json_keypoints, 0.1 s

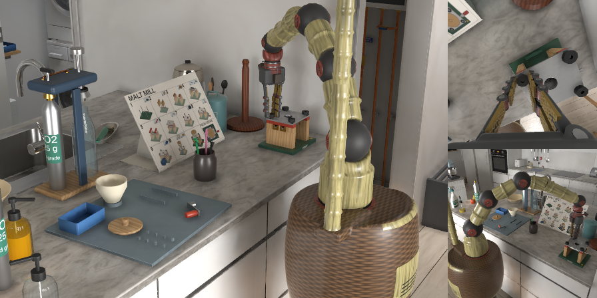R 588 -447 145, 0 0 -100, -40 -91 0, 26. Base. Camera -794 1714 990, 56 -75 -36, -80 -60 0
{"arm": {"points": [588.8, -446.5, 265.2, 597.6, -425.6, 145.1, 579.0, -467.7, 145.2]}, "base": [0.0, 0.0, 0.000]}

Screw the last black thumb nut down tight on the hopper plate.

{"arm": {"points": [589.4, -447.0, 265.2, 601.2, -419.1, 145.1, 576.4, -474.9, 145.3]}}
